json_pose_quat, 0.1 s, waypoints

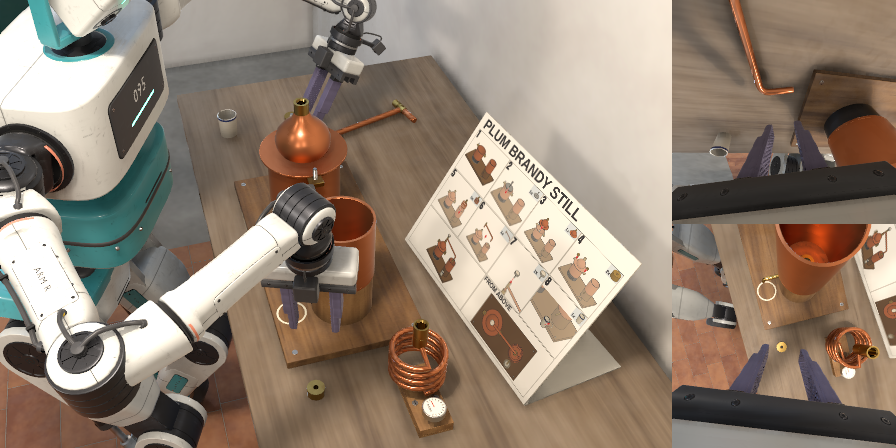R 447 -201 173, -1 18 -98, 100 4 0, 52. L 324 411 104, -37 -32 -87, 65 -76 0, 35. Base. Camera 601 -937 1053, -12 73 -67, 99 15 -1
{"right": {"position": [0.447, -0.201, 0.173], "rotation": [0.067, -0.691, -0.717, -0.064], "gripper": 0.052}, "left": {"position": [0.324, 0.411, 0.104], "rotation": [0.090, 0.907, 0.336, -0.238], "gripper": 0.035}, "base": [0.000, 0.000, 0.000]}

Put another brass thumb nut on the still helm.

{"right": {"position": [0.447, -0.204, 0.131], "rotation": [0.044, -0.637, -0.769, -0.037]}, "left": {"position": [0.325, 0.410, 0.104]}}
